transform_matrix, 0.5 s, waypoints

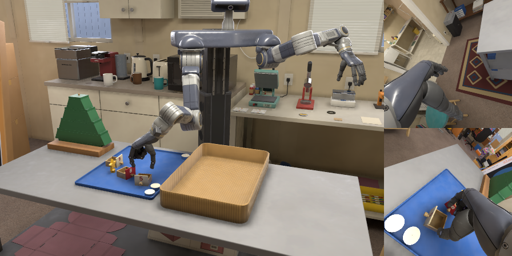R 442 -530 82, 0 0 -100, -48 -88 0, 38, tips 15 11 125, 15 84 125, 6 43 74, -10 41 66, -21 39 59. L 366 472 336, 0 0 -100, -100 0 0, 96, tips 15 12 123, 21 -106 124, 4 -106 125, -13 -107 122, -28 -104 102. Base. Camera 1631 -737 629, -90 31 -32, 32 95 0
right matrix: 0.879 -0.476 -0.001 0.442 -0.476 -0.879 0.000 -0.530 -0.001 0.000 -1.000 0.082; gripper: 0.038; thumb: 0.015 0.011 0.125; index: 0.015 0.084 0.125; middle: 0.006 0.043 0.074; ring: -0.010 0.041 0.066; little: -0.021 0.039 0.059
left matrix: 0.000 -1.000 0.000 0.366 -1.000 0.000 0.001 0.472 -0.001 0.000 -1.000 0.336; gripper: 0.096; thumb: 0.015 0.012 0.123; index: 0.021 -0.106 0.124; middle: 0.004 -0.106 0.125; ring: -0.013 -0.107 0.122; little: -0.028 -0.104 0.102
base: 0.000 0.000 0.000

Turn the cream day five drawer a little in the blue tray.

right matrix: 0.884 -0.468 0.003 0.442 -0.468 -0.884 -0.005 -0.531 0.005 0.003 -1.000 0.029; thumb: 0.015 0.010 0.125
left matrix: 0.000 -1.000 0.001 0.366 -1.000 0.000 0.002 0.472 -0.002 -0.001 -1.000 0.336
